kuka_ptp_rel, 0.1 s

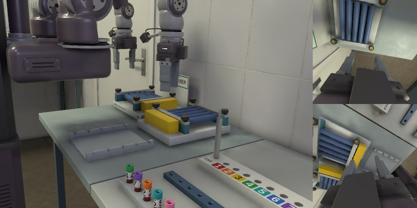R joints 0 3 38 124 2 14 51, 304 -187 180, 1 1 -100, -80 -60 -1, 60. L joints 10 1 52 100 0 27 -100, 361 242 180, 1 0 -100, -100 -1 -1, 60. Torso joints 829. Base. Camera -159 -872 339, 51 82 -25, 86 -52 3

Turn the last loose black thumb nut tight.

R: PTP_REL {A1 0.09, A2 -0.02, A3 0.06, A4 0.00, A5 0.03, A6 -0.04, A7 -0.12}
L: PTP_REL {A1 -0.03, A2 -0.03, A3 0.00, A4 0.02, A5 -0.02, A6 -0.01, A7 0.05}
